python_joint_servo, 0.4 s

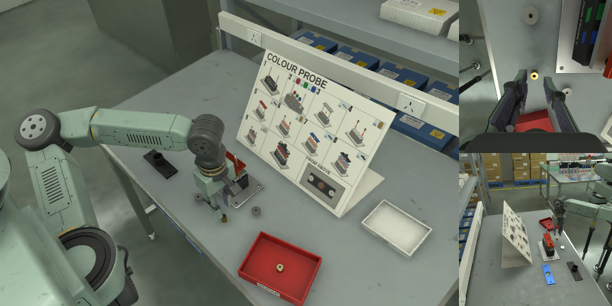R joints -80 108 78 133 69 87 38, 558 61 67, 0 1 -100, 100 -2 0, 28. Torso joints 586. Base. Camera 267 -413 820, 41 56 -72, 73 -67 -11
arm.servo_j([-1.400, 1.876, 1.357, 2.313, 1.206, 1.522, 0.658])
arm.gripper.move(0.028)
torso.move(0.586)
base.move(0.000, 0.000, 0.000)

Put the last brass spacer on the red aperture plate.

arm.servo_j([-1.396, 1.871, 1.365, 2.322, 1.212, 1.513, 0.649])
